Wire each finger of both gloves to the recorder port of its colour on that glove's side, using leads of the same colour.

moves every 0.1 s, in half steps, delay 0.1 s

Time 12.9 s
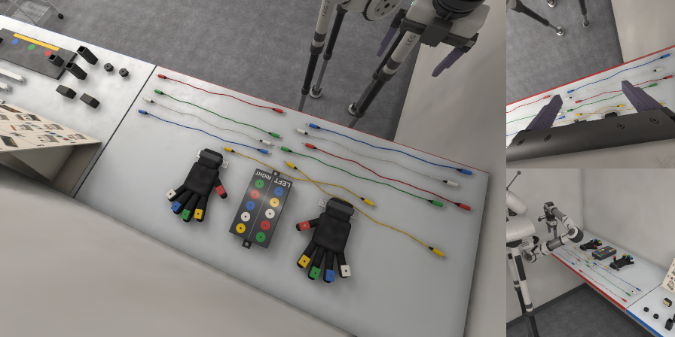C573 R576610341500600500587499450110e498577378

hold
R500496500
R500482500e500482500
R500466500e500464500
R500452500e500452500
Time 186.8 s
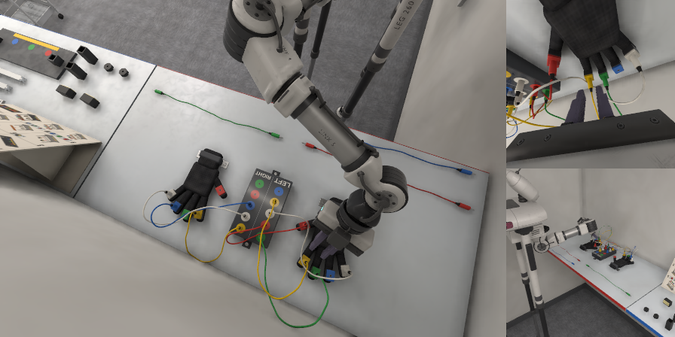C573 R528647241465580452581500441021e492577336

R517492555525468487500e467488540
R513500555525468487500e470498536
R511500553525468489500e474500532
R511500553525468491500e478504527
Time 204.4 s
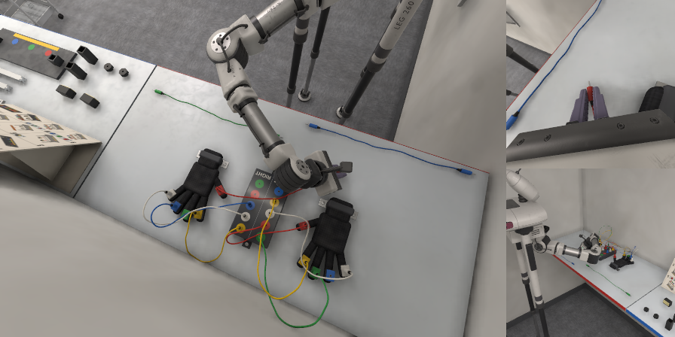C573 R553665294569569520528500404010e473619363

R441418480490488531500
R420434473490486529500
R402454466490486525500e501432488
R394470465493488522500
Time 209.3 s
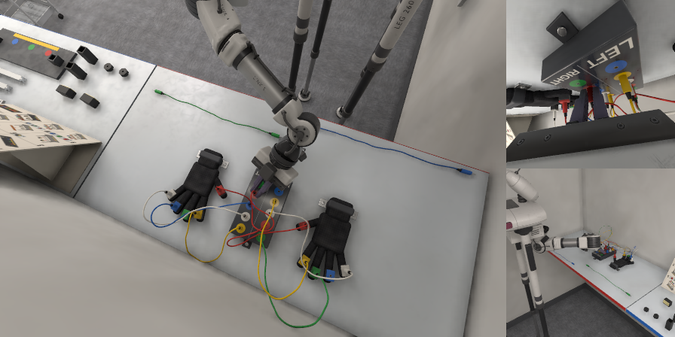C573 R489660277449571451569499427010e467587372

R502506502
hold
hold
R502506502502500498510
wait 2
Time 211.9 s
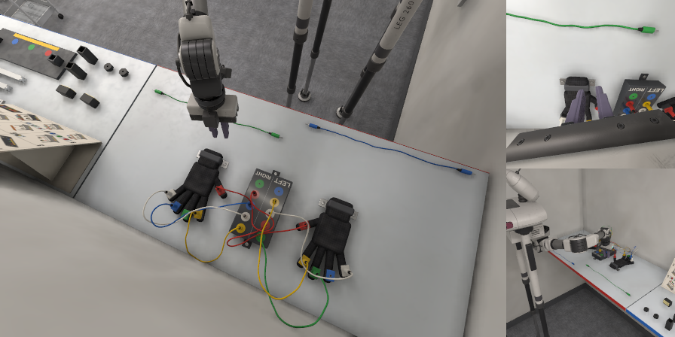C573 R465644317498598481600500493020e467571417

R436500562526468502500e502496500
R436500560526468504500e502494498
R436498560526468506500e502490496
R436498560526468506500e502490496
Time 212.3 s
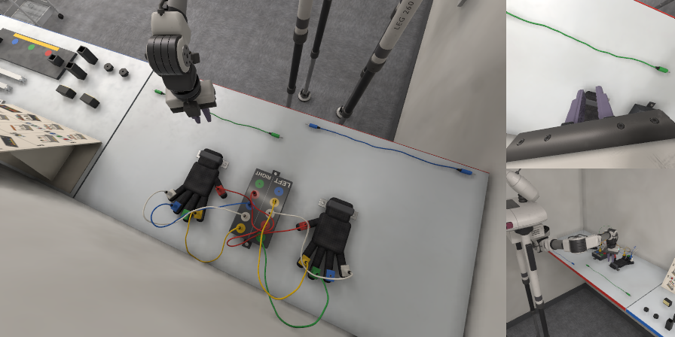C573 R452644330500600498599500515020e468570418

R436498560524466507500e502490498
R436498560524466507500e502490498
R436498560523468509500e502494502
R436498560523468511500e499512512
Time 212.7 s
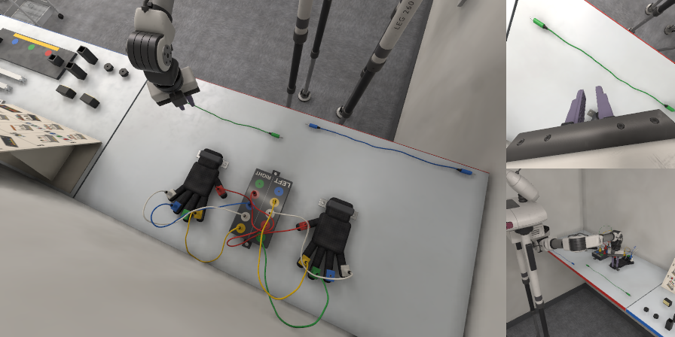C573 R439644342494599514592500538020e468568418

R436500560523468513500e499514516
R436498560521468513500e503502516
R438500558521468515500e507488514
R443502555519468515500e509488517
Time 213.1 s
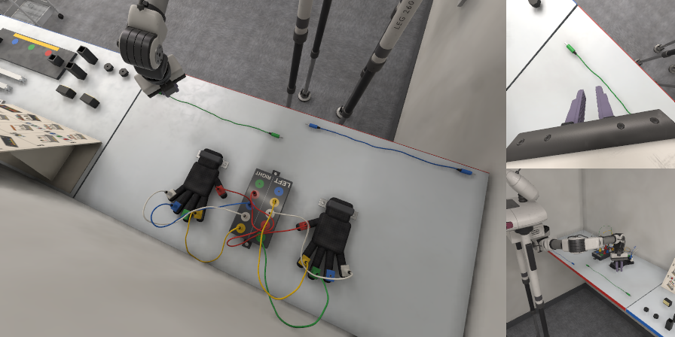C573 R425643354481595527582500558020e468570421

R449510547519468517500e509490517
R456518539517470517500
R468530528515470517500
R479540519513472517500
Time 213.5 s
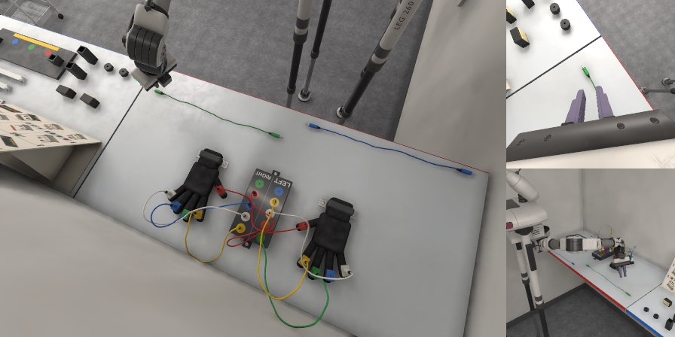C573 R415645364464587533567500574020e470568424

R489552509511474517500
R496552502509478515500
R500544498507482512500
R500528498505486508500
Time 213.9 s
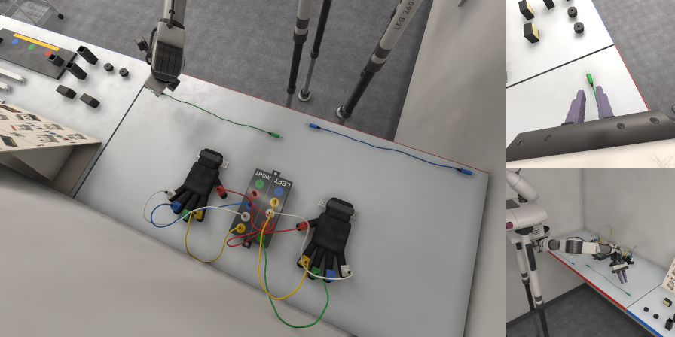C573 R412655366449580532552500585020e469571425

R500516500e498500496
R500506500500498502500
R500502500
hold
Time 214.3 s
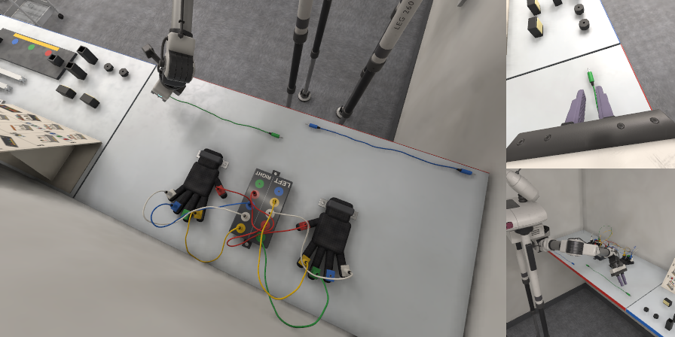C573 R411659366443577530547500588020e469572424

hold
hold
R488508507504496506500
R473516516507492512500
R463524522509492517500
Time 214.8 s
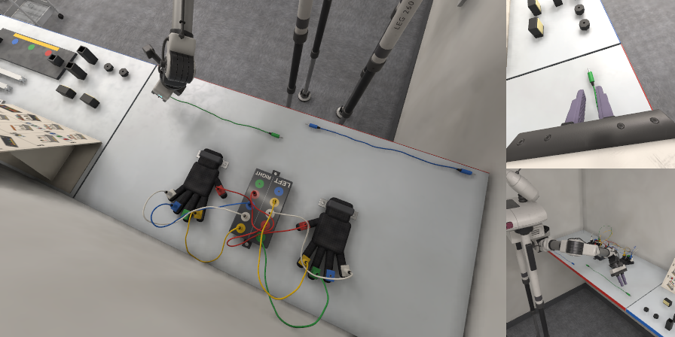C573 R411659367442576530546500589020e469572424

R460528524509492517500
R467530520507492512500
R477532515504494508500
R486530507
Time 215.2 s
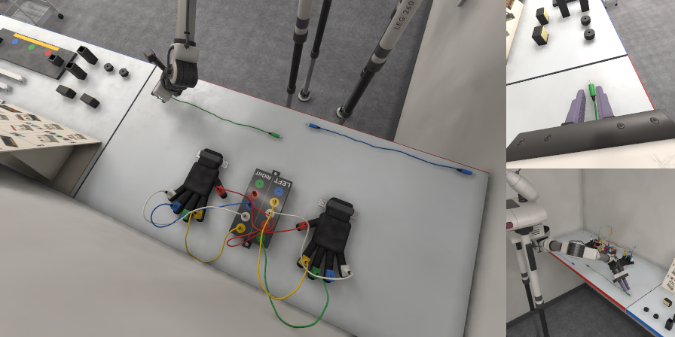C573 R403665371433567531541499591020e468576424

R492528505500500502500
R496518502
hold
hold
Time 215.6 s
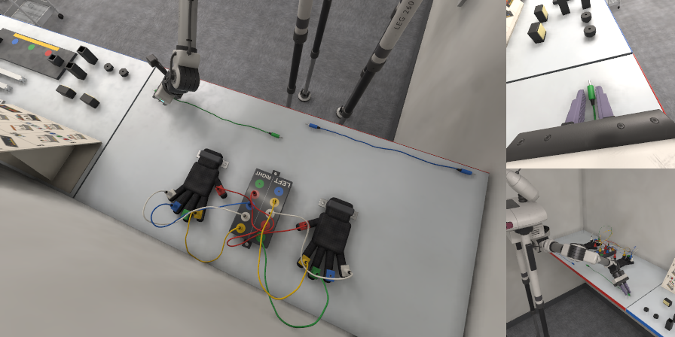C573 R401670372431566530540500591020e467580424

hold
R498504502500500500480
hold
hold
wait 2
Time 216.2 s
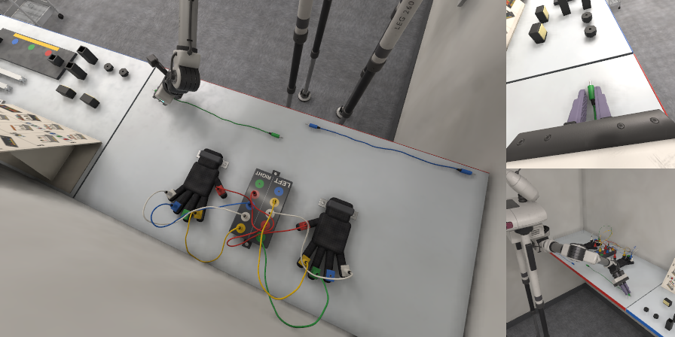C573 R401670372430565530540501592011e467580424

hold
R500504504
hold
hold
R500478502498506492500
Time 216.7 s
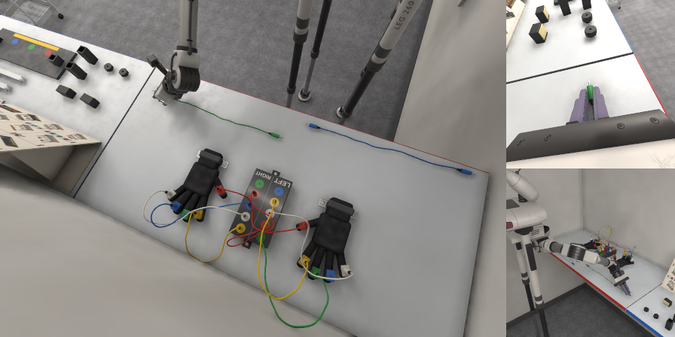C573 R401670372430565530540501592011e467580424

R500452500495510486500
R501426490489518479500e510454499
R507424480487522475500e508456493
R512430463484524473500e503470482
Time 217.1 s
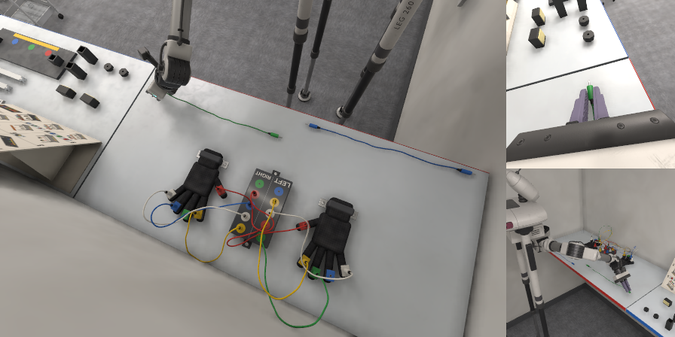C573 R401662372438572532546500589011e468575425

R517444447482524473500e497486476
R524462431482524473500e490502461
R527474420480524473500e485512451
R532484408480524475500e483520445
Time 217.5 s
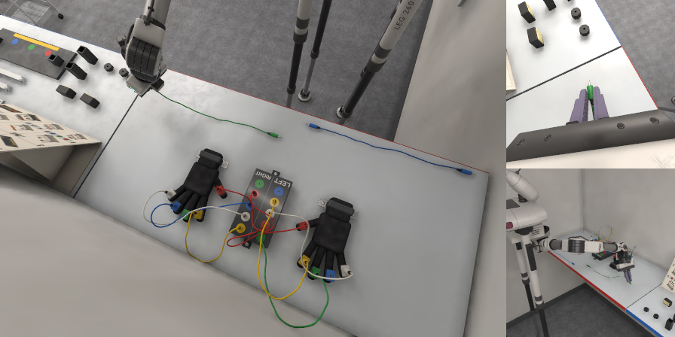C573 R405650362459586531560500580011e468571420

R532486404477524477500e484522441
R534490402477524479500e487524443
R532490404475524478500e489524445
R532488402475524480500e491524447
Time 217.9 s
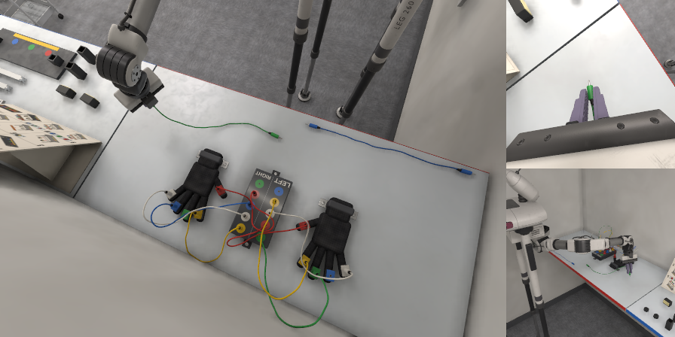C573 R411647343479595522573500569011e465576408

R532488402473524480500e493524451
R534490402473524482500e495522454
R534490402471524482500e496522460
R534490402471524484500e498520464
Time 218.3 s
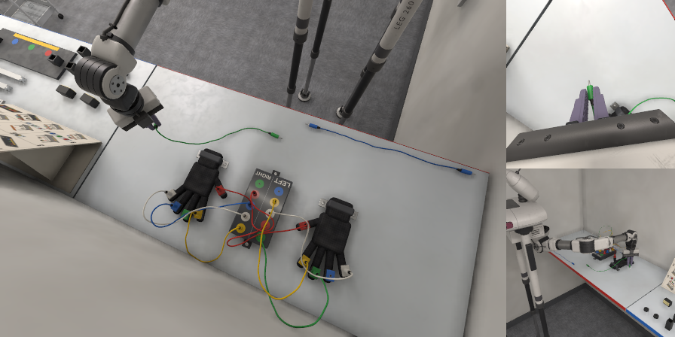C573 R418644323496600506583500555011e463580398

R534490402471524486500
R534488400469524488500
R534488400469524488500
R534488400469524488500e501520478
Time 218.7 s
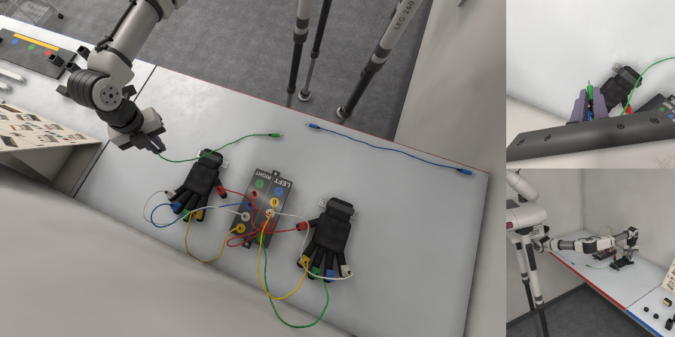C573 R425642303506599486592500540011e463585391

R534490400469522490500e501518478
R532488400466524492500e501518484
R534490402466524494500e501520488
R532496408466524494500e500522492
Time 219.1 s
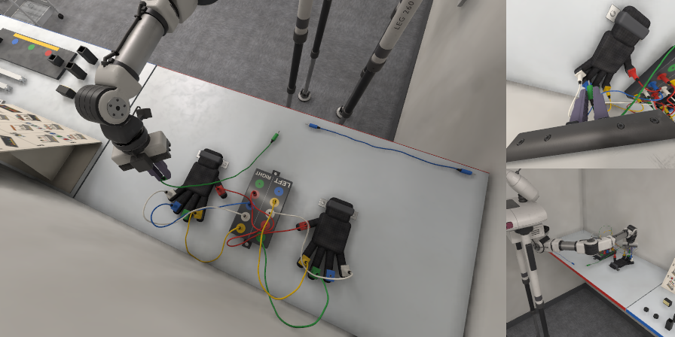C573 R432639282509593463597500524011e463589386

R529506416466522496500
R520532437466522498500
R512552461470522500500
R505558484480514499500
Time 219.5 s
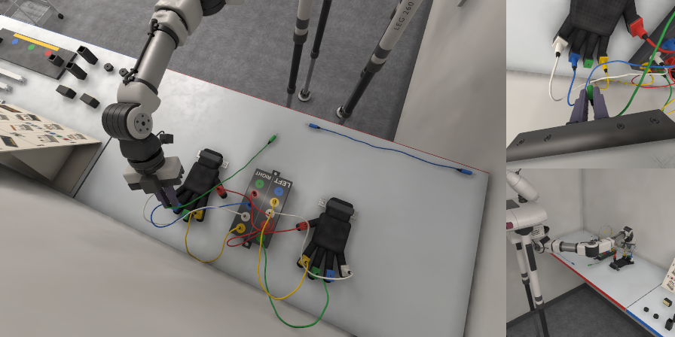C573 R438641266504581442600500508011e463595385

R502550496490506499500
R500532500496502500500
R500518500
hold
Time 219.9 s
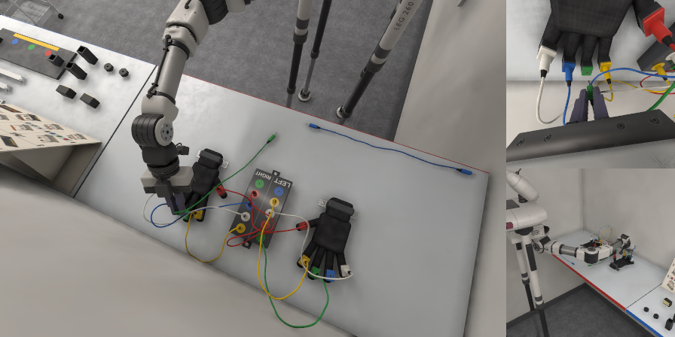C573 R438650263500575434600500501011e463603388

hold
hold
hold
hold
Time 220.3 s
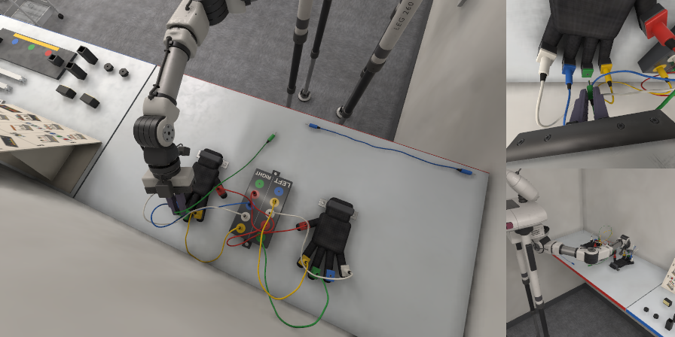C573 R438651263500575434600500501011e463603388

hold
hold
R496502506
R491502509498502500500e499498512
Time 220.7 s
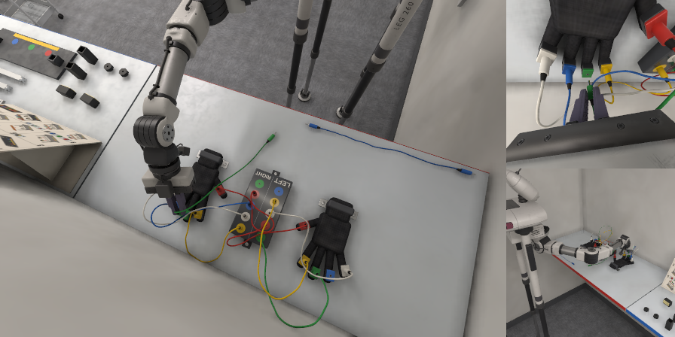C573 R438651263500575434600500501011e463603388

R493508510e499500512
R498510504
R500512500
R502508496
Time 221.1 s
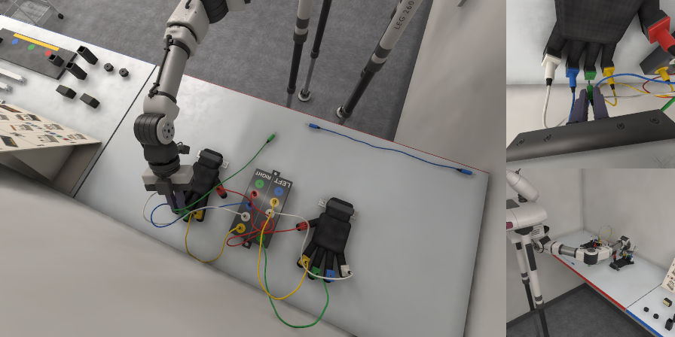C573 R437652265500575434600500500011e463603390

R504506494
R506502492
hold
R502504498
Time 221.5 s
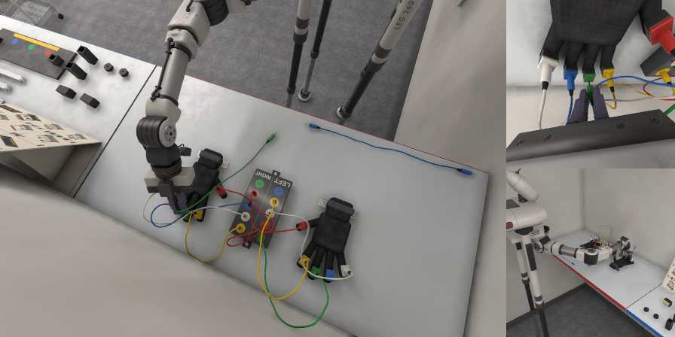C573 R438654264500575434600500500011e463604389

R500510500
R500518500
R500524500
R500530502
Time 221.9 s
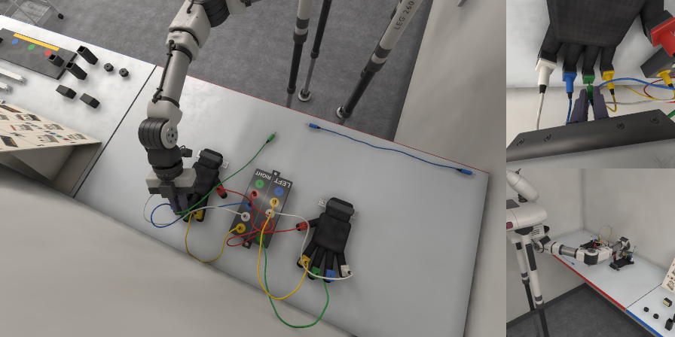C573 R438655264500575434600500500011e463605389

R500536502
R500538500e502510496
R500536500
R500530502
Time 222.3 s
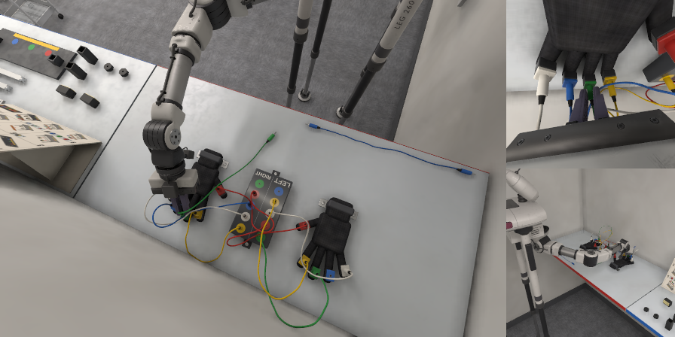C573 R438658264499573432600501500011e463608389

R500520500
R500508500
R500506500
hold
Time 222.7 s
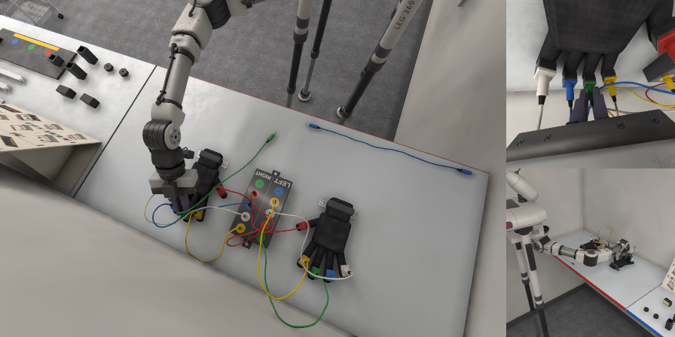C573 R438658264500574432600500500011e463607389

hold
hold
R500506502502500500510
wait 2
R500504500
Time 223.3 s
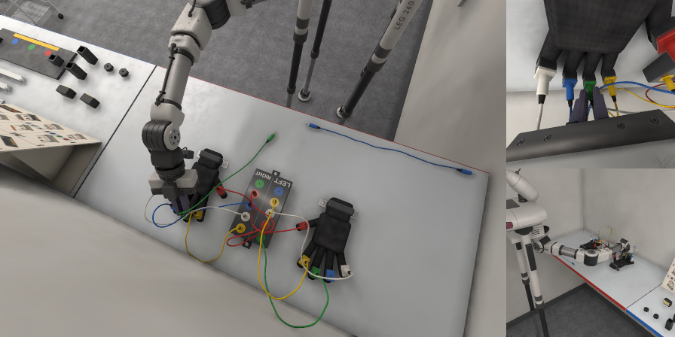C573 R438658264500574433600500500015e463607389

hold
hold
R500490508502500500500
R499470522506502500500
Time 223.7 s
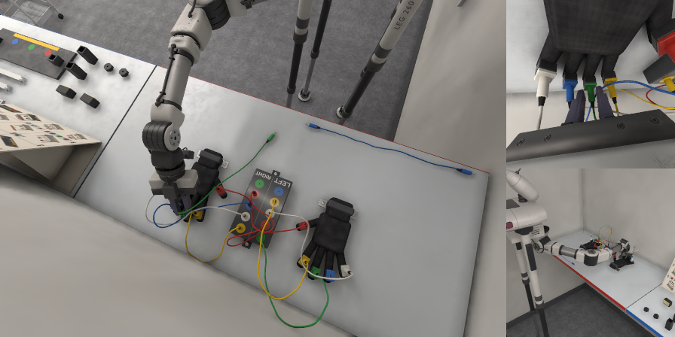C573 R438659264500575434600500500021e463607389

R502444538512508499500e493442522
R509426555520512499500
R520430561526514498500
R536450562532516498500
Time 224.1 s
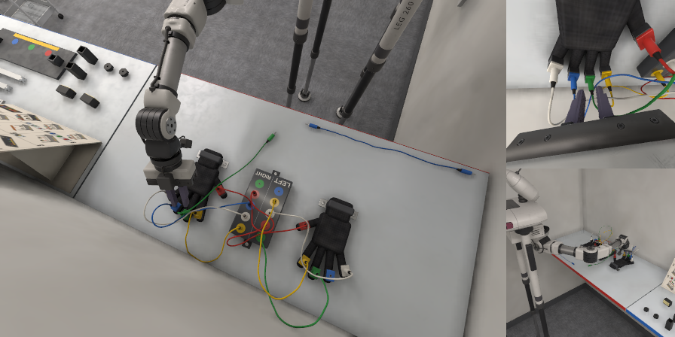C573 R439649271497580440600500495021e462597393

R549474555534516496500e506426498
R557490550536516494500e509432489
R561498546536516494500e509446477
R561502546537518492500e511452477
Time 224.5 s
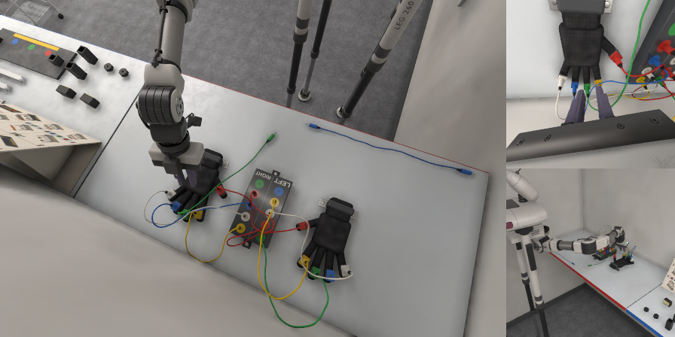C573 R448642282494591460599500485021e463582395

R561500546537518492500
R561498544537516490500
R561500544537516488500
R561500544535516488500e510478469
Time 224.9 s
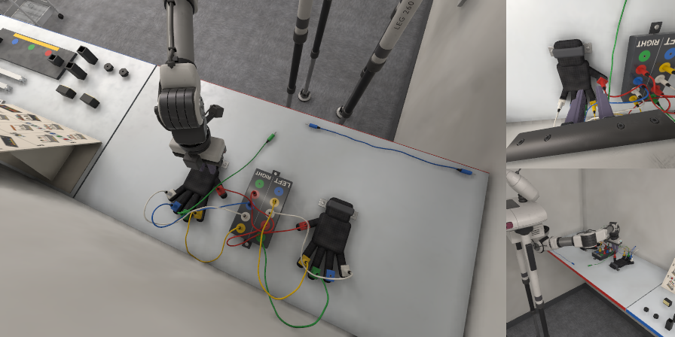C573 R460642292495599485596500473021e466573390

R561500544535516488500e510480471
R561500544533518486500e510484471
R561500544533518486500e508494472
R561500544533516484500e506500474
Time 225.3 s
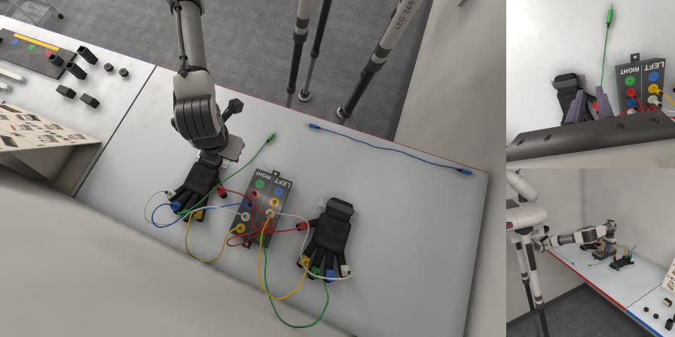C573 R473642301504600509592500462021e468569384

R562500542533516484500
R558504540533518482500
R554510537531516482500
R548520533529516482500
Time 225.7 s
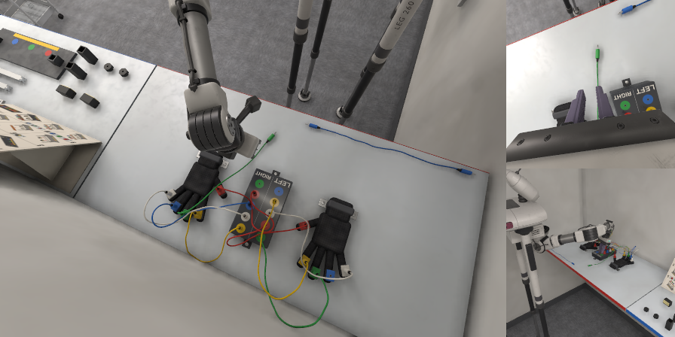C573 R485643309517594530587500451021e468570379

R536536526527514484500e497532476
R523554515525514484500e498544468
R512562507521512485500
R506556502517510487500
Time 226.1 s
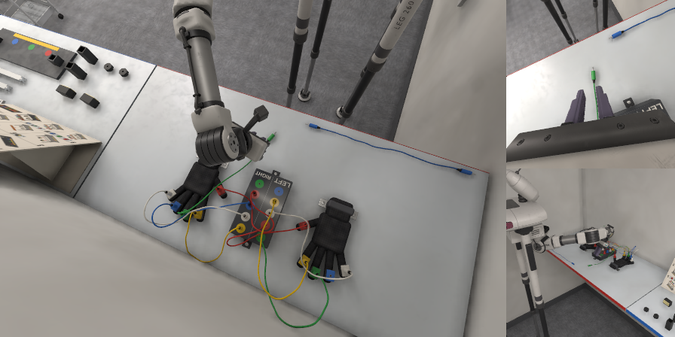C573 R493649315531583545582500443021e468577375

R502538502510506493500
R500522500504504496500
R500510500502502498500
hold
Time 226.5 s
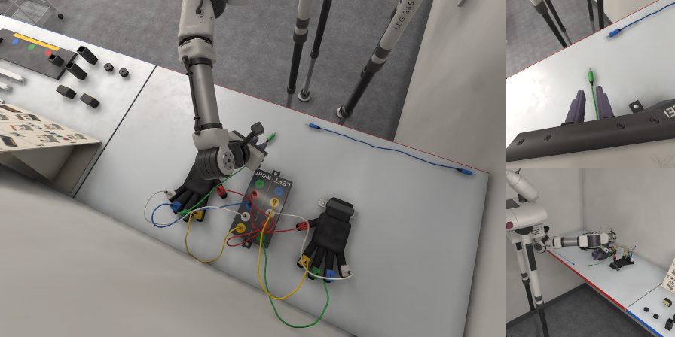C573 R494658315539577550579500438021e468585371

hold
hold
R511506513504502496500
R522516527510504493500
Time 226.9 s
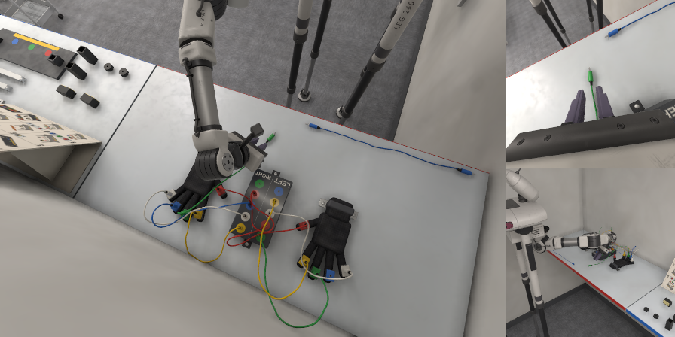C573 R494658315540576551578500438021e468586371

R530524536515506489500e495518510
R532528536513508489500
R526530530511506491500
R519532523506504492500
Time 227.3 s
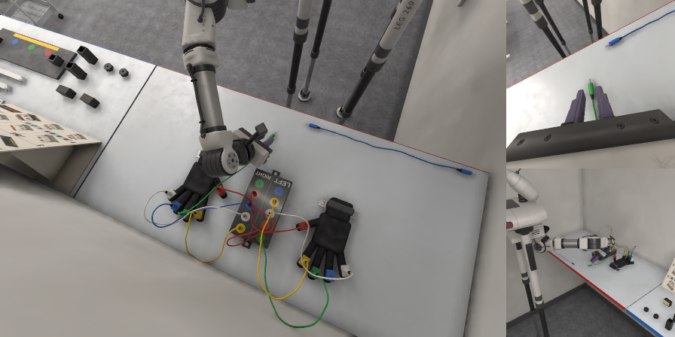C573 R500663322548569555576500435021e467589373

R511530513
R507526508
R504516504
hold
